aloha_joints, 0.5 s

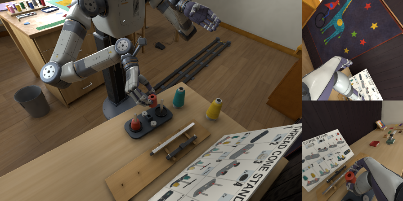R joints 24 53 -27 130 6 -92 129, 558 -323 150, 74 22 -64, 28 -96 0, 26, tips 15 25 124, 24 66 125, 6 66 125, -10 43 56, -22 41 51. L joints 46 20 -40 134 2 -85 140, 544 23 348, 62 -78 -2, -76 -61 22, 96, tips 15 12 123, 21 -106 124, 4 -106 125, -13 -107 122, -28 -104 102. Torso joints 661. Base. Camera 837 -660 601, -44 53 -73, 76 65 2
[0.808, 0.345, -0.701, 2.340, 0.034, -1.491, 2.439, 1.00, 0.015, 0.012, 0.123, 0.021, -0.106, 0.124, 0.004, -0.106, 0.125, -0.013, -0.107, 0.122, -0.028, -0.104, 0.102, 0.417, 0.918, -0.479, 2.260, 0.103, -1.611, 2.254, 0.27, 0.015, 0.025, 0.124, 0.024, 0.066, 0.125, 0.006, 0.066, 0.125, -0.010, 0.043, 0.056, -0.022, 0.041, 0.051, 0.661, 0.000, 0.000, 0.000]

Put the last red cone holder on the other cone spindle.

[0.805, 0.346, -0.703, 2.340, 0.032, -1.488, 2.439, 1.00, 0.015, 0.012, 0.123, 0.021, -0.106, 0.124, 0.004, -0.106, 0.125, -0.013, -0.107, 0.122, -0.028, -0.104, 0.102, 0.497, 0.753, -0.632, 2.255, -0.035, -1.720, 2.248, 0.12, 0.016, 0.044, 0.119, 0.022, 0.057, 0.123, 0.006, 0.057, 0.122, -0.010, 0.044, 0.055, -0.021, 0.040, 0.052, 0.662, 0.000, 0.000, 0.000]
